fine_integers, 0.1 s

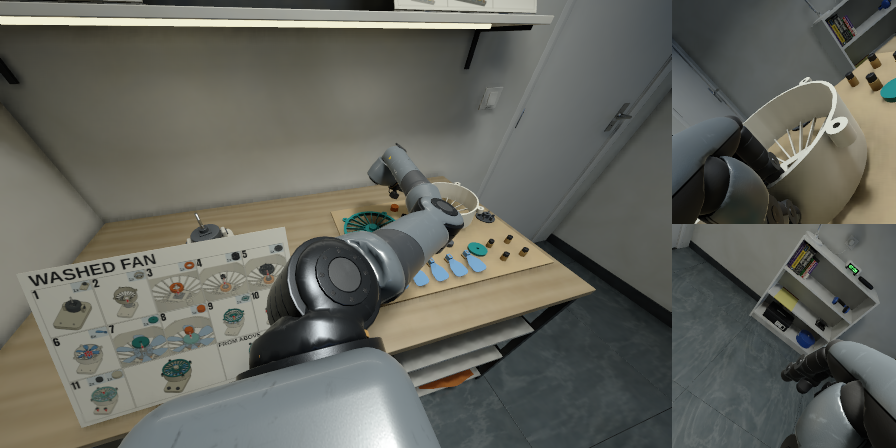R 436 -267 267, -1 0 -100, 100 1 -1, 96, tips 17 -13 122, 29 106 123, 6 107 125, -18 107 121. L 540 675 68, 34 -3 -94, -94 6 -34, 0, tips 16 -37 124, 24 -52 125, 6 -53 124, -14 -59 121. Base. Head 76 40. Camera 71 83 552, 19 75 -64, 97 -24 0
43600,-26708,26686,-22138,-22257,85,9600,1690,-1273,12193,2906,10599,12348,560,10702,12460,-1797,10682,12107,53978,67499,6758,-19700,21074,-3724,0,1563,-3746,12366,2386,-5164,12525,560,-5302,12387,-1362,-5857,12054,0,0,0,13271,6905

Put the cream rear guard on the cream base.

43550,-26744,26695,-22139,-22257,75,9600,1682,-1267,12195,2905,10593,12351,560,10697,12462,-1797,10676,12109,53713,67580,8641,-19647,21013,-3817,0,2463,-7746,10166,2191,-2710,11306,560,-4330,11835,-1363,-5376,11874,0,1,0,13269,6905
